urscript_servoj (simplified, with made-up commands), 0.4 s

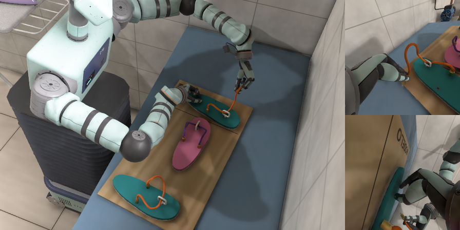R joints 94 31 -89 107 26 -35 14, 489 148 832, 74 34 -58, -41 91 0, 8, tips 12 25 103, 13 55 104, 5 37 56. L joints 75 65 -56 80 128 -61 19, 624 196 883, -24 -44 -87, -88 47 1, 0, tips 12 -34 106, 13 -48 107, 6 -38 52. Torso joints 153. Base. Camera 683 -774 1874, -20 60 -78, 94 35 3
right: servoj([1.6349, 0.5492, -1.5573, 1.8596, 0.4548, -0.6038, 0.2460])
right: rq_move(229)
right: set_thumb([0.012, 0.025, 0.103])
right: set_index([0.013, 0.055, 0.104])
right: set_middle([0.005, 0.037, 0.056])
left: servoj([1.3147, 1.1414, -0.9729, 1.4045, 2.2400, -1.0662, 0.3398])
left: rq_move(255)
left: set_thumb([0.012, -0.034, 0.106])
left: set_index([0.013, -0.048, 0.107])
left: set_middle([0.006, -0.038, 0.052])
set_torso([0.153])
set_base([0.000, 0.000, 0.0000])

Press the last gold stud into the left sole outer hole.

right: servoj([1.6350, 0.5456, -1.5595, 1.8557, 0.4586, -0.6074, 0.2479])
right: rq_move(215)
right: set_thumb([0.012, 0.022, 0.104])
right: set_index([0.013, 0.056, 0.105])
right: set_middle([0.005, 0.037, 0.060])
left: servoj([1.2091, 1.1539, -0.9116, 1.4740, 2.3685, -1.0338, 0.3139])
left: rq_move(254)
left: set_thumb([0.013, -0.049, 0.101])
left: set_index([0.016, -0.030, 0.101])
left: set_middle([0.006, -0.037, 0.053])
set_base([0.000, 0.000, 0.0003])
